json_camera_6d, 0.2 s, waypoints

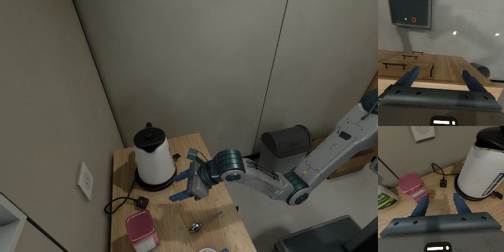R -43 201 636, -75 46 49, 11 -63 77, 62. L 463 501 221, 5 78 63, 26 60 -76, 110. Camera 701, -4 -78 -63
{"right": {"position": [-0.043, 0.201, 0.636], "rotation": [-0.657, -0.627, -0.419, 0.113, -0.632, 0.767], "gripper": 0.062}, "left": {"position": [0.463, 0.501, 0.221], "rotation": [0.963, -0.202, 0.178, 0.265, 0.597, -0.757], "gripper": 0.110}}

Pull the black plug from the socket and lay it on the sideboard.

{"done": true}
